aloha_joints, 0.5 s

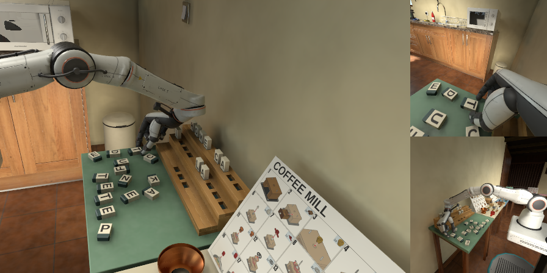R joints -13 74 45 -106 -103 125, 615 293 23, -47 -2 -88, -11 99 3, 20, tips 22 37 176, 22 96 178, 9 62 105, -14 57 94, -31 55 84. Torso joints 518. Base. Camera 424 -747 620, 36 81 -46, 93 -36 8
[-0.232, 1.293, 0.792, -1.845, -1.803, 2.184, 0.15, 0.022, 0.037, 0.176, 0.022, 0.096, 0.178, 0.009, 0.062, 0.105, -0.014, 0.057, 0.094, -0.031, 0.055, 0.084, 0.518, 0.000, 0.000, 0.000]

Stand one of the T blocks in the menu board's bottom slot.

[-0.233, 1.290, 0.797, -1.847, -1.798, 2.180, 0.09, 0.022, 0.043, 0.177, 0.022, 0.089, 0.178, 0.008, 0.062, 0.105, -0.014, 0.057, 0.094, -0.030, 0.055, 0.084, 0.518, 0.000, 0.000, 0.000]
